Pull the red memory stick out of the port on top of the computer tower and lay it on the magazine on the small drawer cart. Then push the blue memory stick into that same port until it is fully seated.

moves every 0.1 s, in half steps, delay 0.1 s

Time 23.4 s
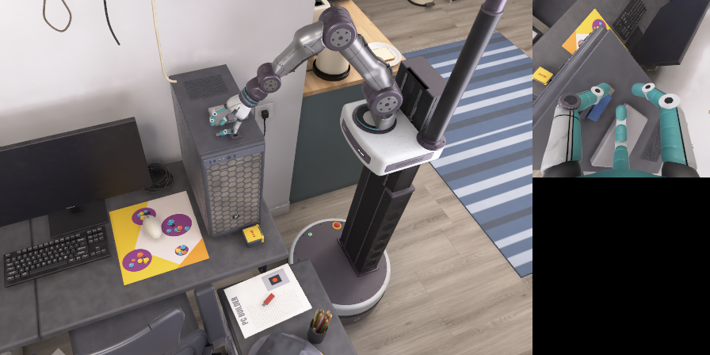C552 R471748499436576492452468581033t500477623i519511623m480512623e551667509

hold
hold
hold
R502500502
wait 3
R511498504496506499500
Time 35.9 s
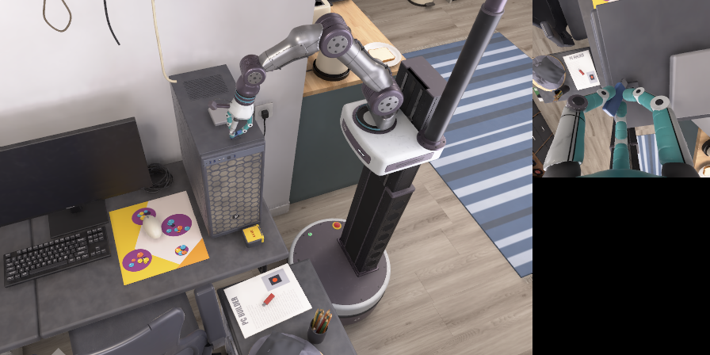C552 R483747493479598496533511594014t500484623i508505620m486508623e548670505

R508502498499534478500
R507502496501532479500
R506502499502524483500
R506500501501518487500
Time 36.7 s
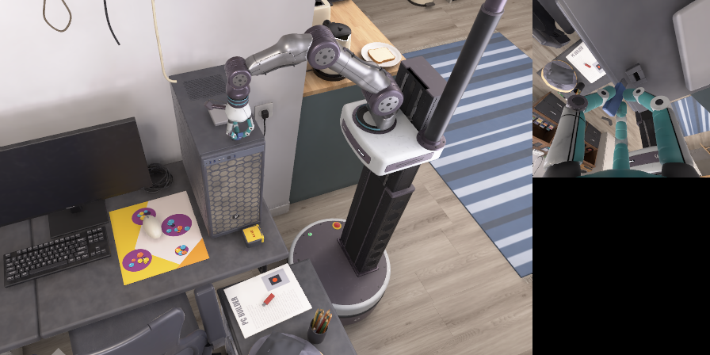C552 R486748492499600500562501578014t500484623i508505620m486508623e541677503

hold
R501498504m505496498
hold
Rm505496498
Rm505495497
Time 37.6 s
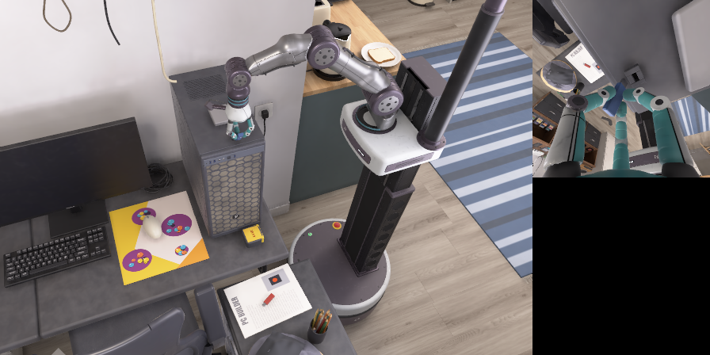C552 R486749493499600500562500578014t500485623i508505620m486508623e541678503

R493504522m505495498
R488502521m505495497
R490500519m505495497
R493494514
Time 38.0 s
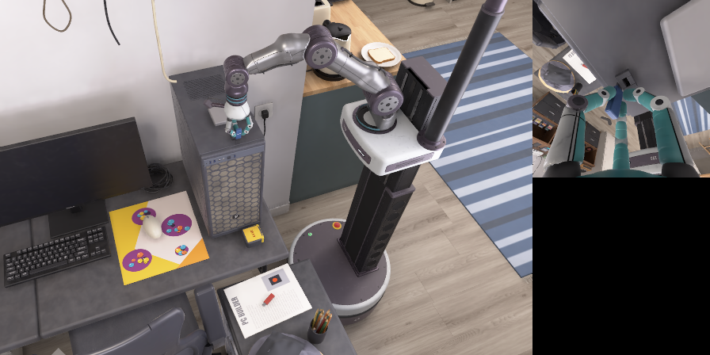C552 R485750496500600500562500578014t500485623i508505620m486508624e539679505

R498490511
R500486508
R500486508
R498492511
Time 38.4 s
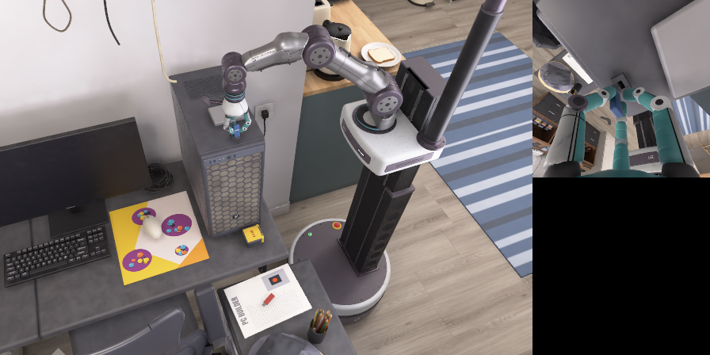C552 R484748498500600500562500578014t500485623i508505620m486508623e539679506

R497498513
R498500509
hold
hold
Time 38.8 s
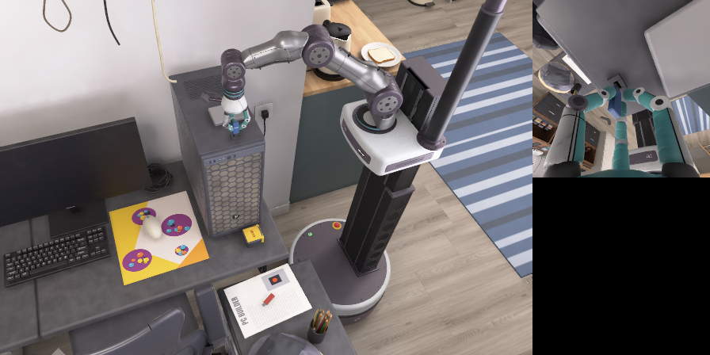C552 R483747500500600500562500578014t500485623i508505620m486508623e539680507

hold
hold
hold
R501494504
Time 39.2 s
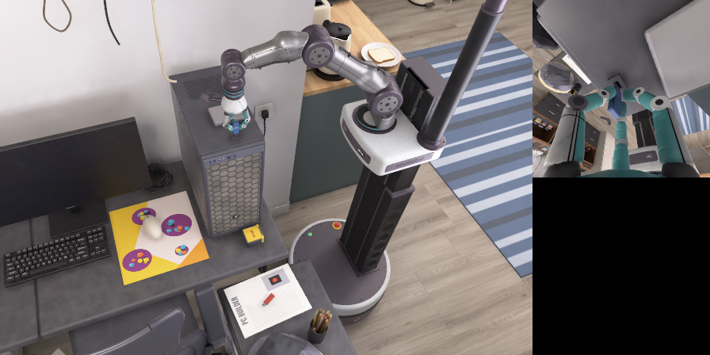C552 R483747500500600500562500578014t500485623i508505620m486508623e539680506

R501490506500502500500
hold
hold
R502502502
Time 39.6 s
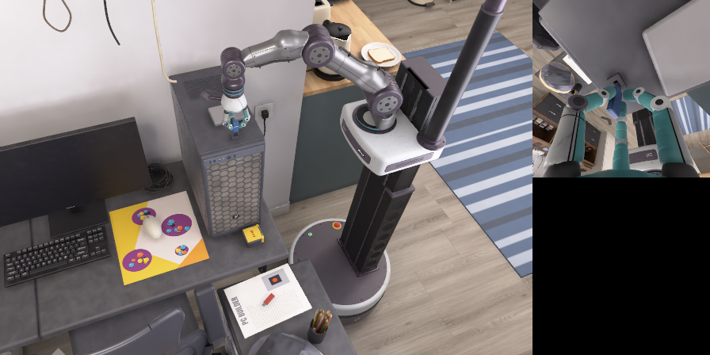C552 R483746500500600500563500578014t500485623i508505620m486508623e539679507

R502506502
R502508502
R501508504
R501508504
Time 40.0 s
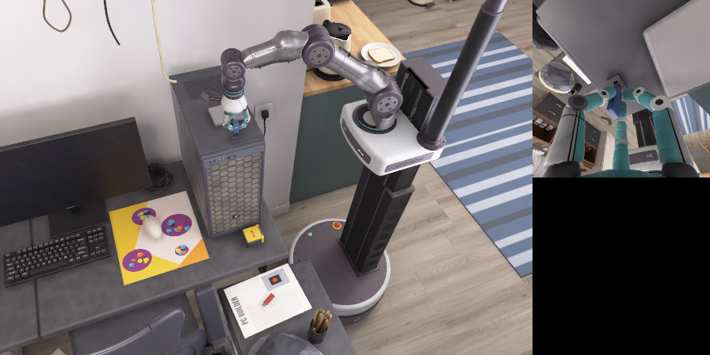C552 R483747500500600500563500578014t500485623i508505620m486508623e539679507

R500510502
R502510502
R502510502
hold
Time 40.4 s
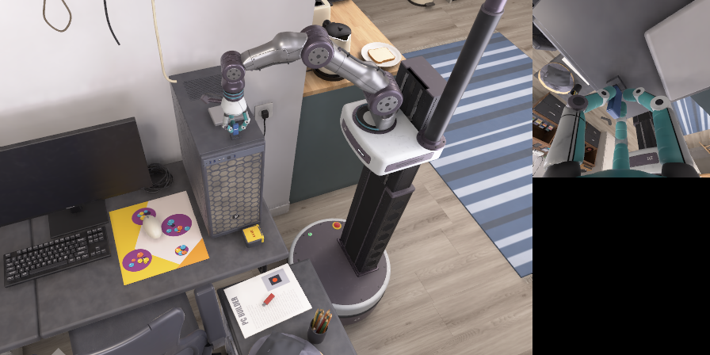C552 R483749500500600500563500578014t500485623i508505620m486508623e538680507

R502498502
hold
hold
R501500504
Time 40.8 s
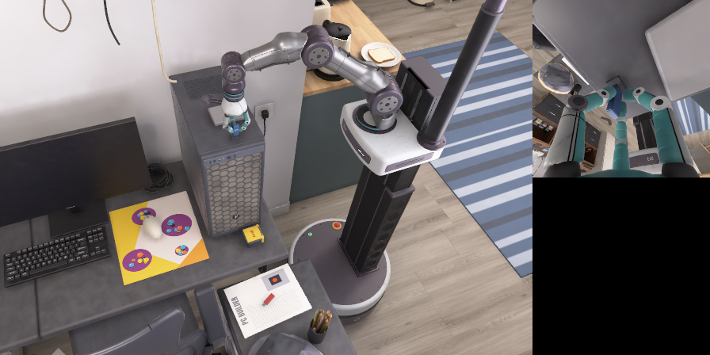C552 R483749500500600500563500578014t500485623i508505620m486508623e538680507

hold
hold
Rm507496497
R501502504t500509496i495497497m512493494
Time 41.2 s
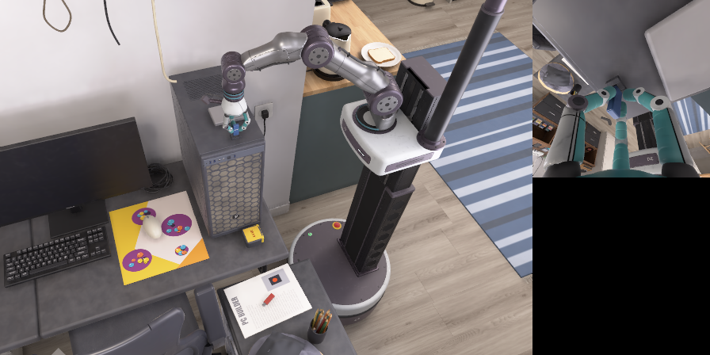C552 R483750500500600500563500578014t500485623i508505620m486508623e538680507

R500504508t500513493i489494493m517490490
R500506510m518490490
R499506506i493496496
R501506504i498499499
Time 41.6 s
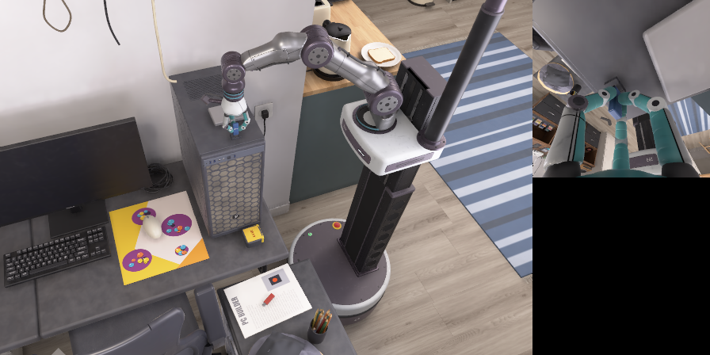C552 R483750501500600500563500578007t500486622i501501616m487508623e538680507

hold
R501508504
hold
hold
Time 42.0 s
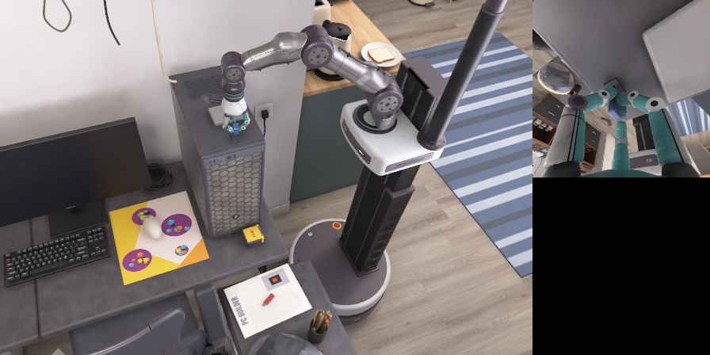C552 R483750501500600500563500578007t500486622i501501616m487508623e538680507

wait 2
R501502504t500508497m511493495
R501504504t500502499i499500500m503498499
Rt500499500i501501500m499501500
R501502504t500497500i503502501m497502500
R501486504t500493500i509505502m494503500
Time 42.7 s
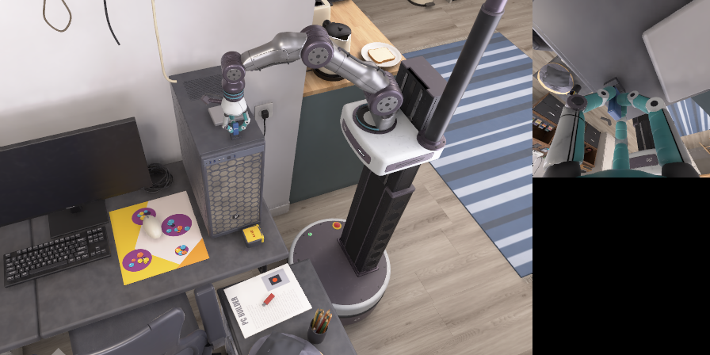C552 R483750501500600500563500578009t500484622i501501616m486508623e538680507

R503466503t500489501i515509505m492505500
R507446503499500504500t500492501i515509505
R513436503498500509500t500496501i512507505m496502500
R528430506497500521500i508505503
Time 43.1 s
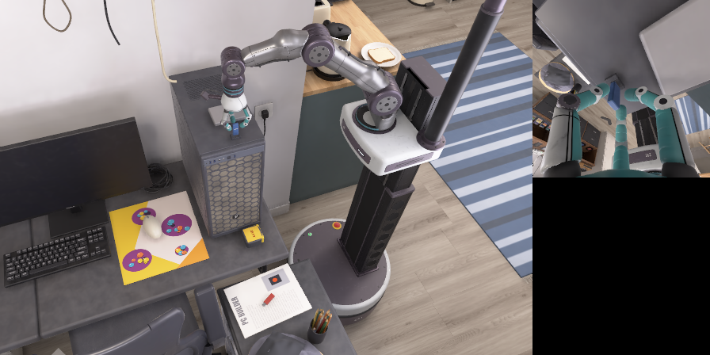C552 R483743501498600500563501578032t500474623i515509621m478513623e542676508

R543432509495500532500
R552434511494500538500i503502501
R552440511494500536500
R543452509496500530500
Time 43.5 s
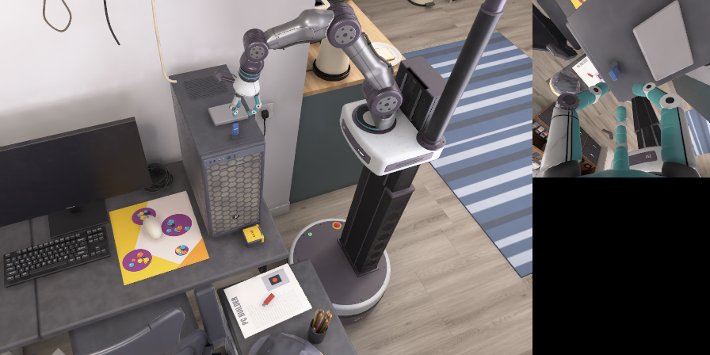C552 R490731502480598498562515577037t500474624i521512623m478513623e557663510

R530466507497500521500
R513482505499500513500
hold
hold
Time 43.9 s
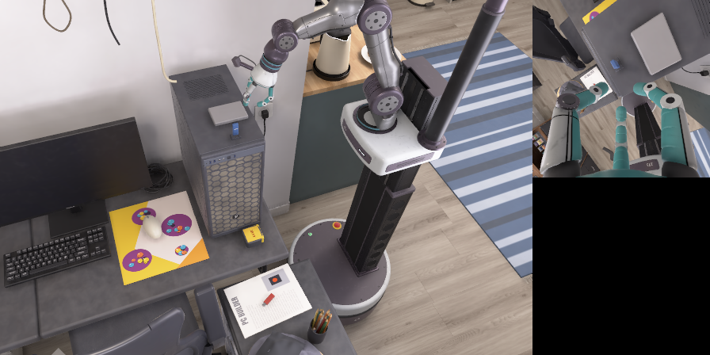C552 R496723503463593496558527577037t500474624i521512623m478513623e572656512

hold
hold
hold
hold
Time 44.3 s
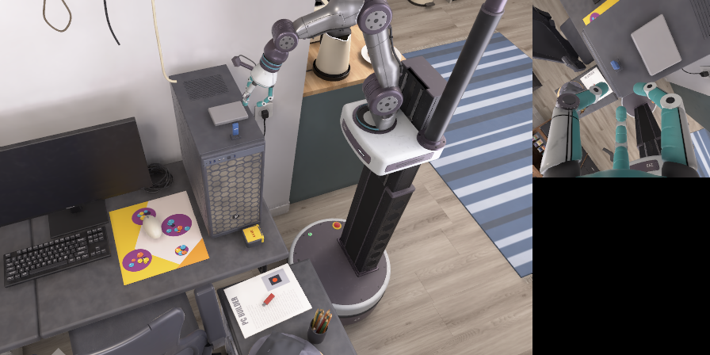C552 R496724503463593496558527577038t500474624i521512623m478513623e572656512

R500500502
hold
hold
hold
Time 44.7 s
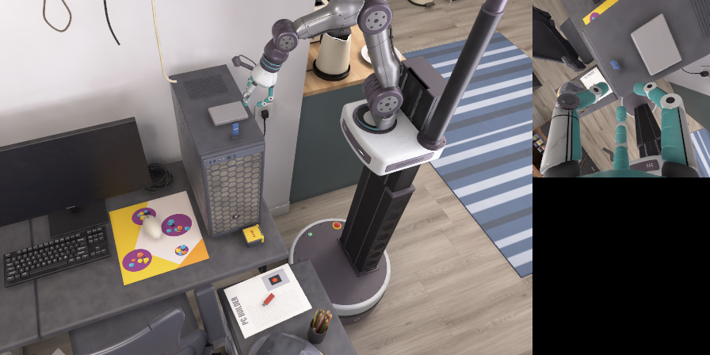C552 R496724503463593496558527577038t500474624i521512623m478513623e572656512

hold
hold
hold
hold
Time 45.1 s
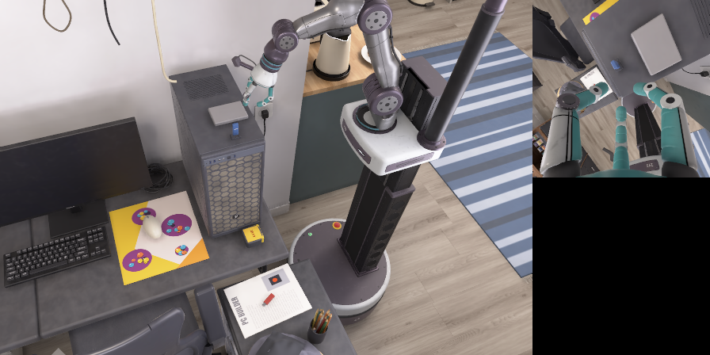C552 R496724503463593496558527577038t500474624i521512623m478513623e572656512

done
